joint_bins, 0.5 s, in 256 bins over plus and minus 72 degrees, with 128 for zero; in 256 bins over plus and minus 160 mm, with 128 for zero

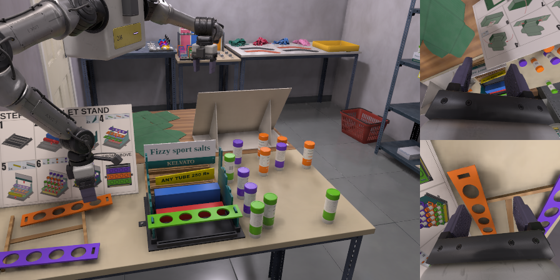R joints 30 87 -103 123 25 -36 36, 153 -434 100, 6 4 -100, 57 -82 0, 77. L joints 58 50 -68 140 74 -103 -13, 329 188 349, 0 0 -100, 99 -13 0, 60. Torso joints 531. Base. Camera 752 -1194 695, -25 87 -42, 96 28 2

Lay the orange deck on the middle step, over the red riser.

109 126 121 122 81 136 164 208 128 128 128 128 128 128 128 162 128 128 128 128
